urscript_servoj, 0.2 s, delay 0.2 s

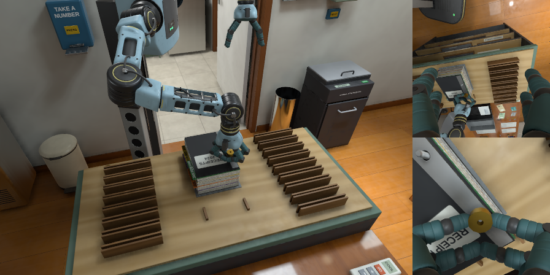R joints 13 75 -30 98 72 -75 30, 407 -443 101, 1 0 -100, 97 -24 1, 18, tips 19 -18 109, 19 16 110, -19 4 104, -19 -7 104. L joints 117 13 -100 95 -64 71 91, 419 -71 372, 5 -23 -97, 97 23 0, 112, tips 19 66 131, 19 -66 131, -19 -66 131, -19 66 131. Torso joints 844. Base. Camera 449 -1105 768, -14 75 -65, 99 16 -2
servoj([0.2255, 1.3096, -0.5281, 1.7148, 1.2653, -1.3154, 0.5202]) # right
rq_move(215) # right
set_thumb([0.019, -0.018, 0.109]) # right
set_index([0.019, 0.016, 0.110]) # right
set_middle([-0.019, 0.004, 0.104]) # right
set_ring([-0.019, -0.007, 0.104]) # right
servoj([2.0454, 0.2334, -1.7490, 1.6554, -1.1196, 1.2449, 1.5905]) # left
rq_move(0) # left
set_thumb([0.019, 0.066, 0.131]) # left
set_index([0.019, -0.066, 0.131]) # left
set_middle([-0.019, -0.066, 0.131]) # left
set_ring([-0.019, 0.066, 0.131]) # left
set_torso([0.844])
set_base([0.000, 0.000, 0.0000])

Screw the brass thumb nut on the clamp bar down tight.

servoj([0.1163, 1.3400, -0.4560, 1.8047, 1.2516, -1.3006, 1.6972]) # right
rq_move(249) # right
set_thumb([0.019, -0.007, 0.102]) # right
set_index([0.019, -0.001, 0.097]) # right
set_middle([-0.019, 0.001, 0.101]) # right
set_ring([-0.019, -0.002, 0.101]) # right
set_base([0.000, 0.000, -0.0002])
